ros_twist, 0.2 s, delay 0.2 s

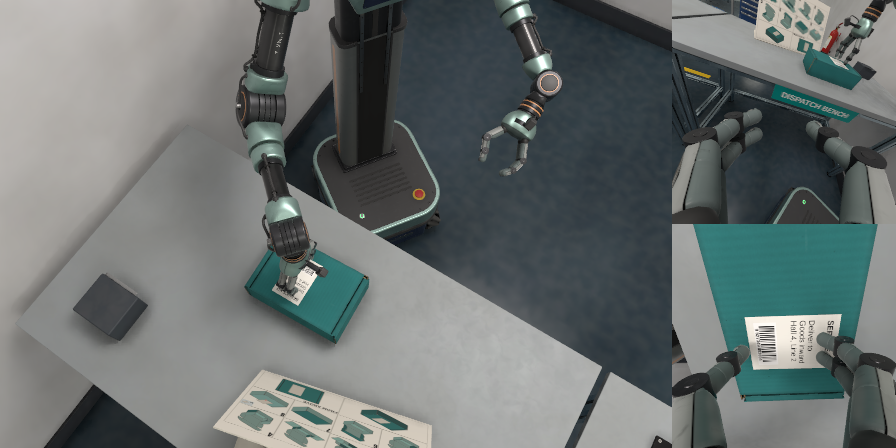R 491 -429 105, -1 0 -100, 62 -78 -1, 74, tips 0 -48 146, 12 44 147, -12 44 147. L 405 137 96, 49 -79 -36, -75 -59 29, 49, tips 0 33 145, 12 -32 147, -12 -32 146. Base. Camera 923 -462 1390, -37 11 -92, 37 93 -3

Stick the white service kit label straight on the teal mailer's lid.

right_twist: {linear: {x: 0.002, y: 0.000, z: -0.048}, angular: {x: 0.00, y: 0.00, z: 0.00}}
right_gripper: {position: 0.069}
right_thumb: {thumb_x: 0.000, thumb_y: -0.012, thumb_z: -0.005}
right_index: {index_x: 0.000, index_y: 0.000, index_z: 0.000}
right_middle: {middle_x: 0.000, middle_y: -0.006, middle_z: 0.000}
left_twist: {linear: {x: 0.000, y: 0.000, z: 0.000}, angular: {x: 0.00, y: 0.00, z: 0.00}}
left_gripper: {position: 0.049}
left_thumb: {thumb_x: 0.000, thumb_y: 0.000, thumb_z: 0.000}
left_index: {index_x: 0.000, index_y: 0.000, index_z: 0.000}
left_middle: {middle_x: 0.000, middle_y: 0.000, middle_z: 0.000}
cmd_vel: {linear: {x: 0.000, y: 0.000}, angular: {z: 0.00}}
